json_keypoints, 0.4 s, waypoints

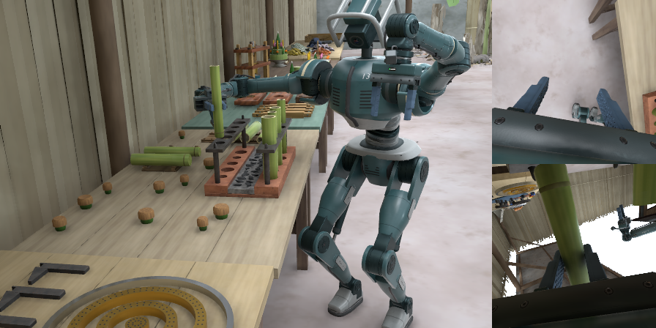R 559 -256 1027, 50 87 0, -87 50 0, 31. L 585 378 1074, 18 -1 -98, 3 -100 2, 77. Base. Camera 1745 952 1350, -70 -65 -30, -67 74 -5
{"right": {"points": [498.7, -359.8, 1026.6, 580.7, -268.6, 1026.6, 536.7, -243.2, 1026.8]}, "left": {"points": [564.1, 380.1, 1192.6, 586.4, 330.1, 1075.4, 583.9, 426.6, 1073.5]}, "base": [0.0, 0.0, 0.000]}

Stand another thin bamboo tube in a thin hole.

{"right": {"points": [497.3, -359.0, 989.6, 566.0, -260.1, 989.7, 548.6, -250.1, 989.7]}, "left": {"points": [563.8, 380.5, 1192.8, 586.2, 330.5, 1075.7, 583.7, 427.0, 1073.8]}, "base": [0.0, -0.1, 0.000]}
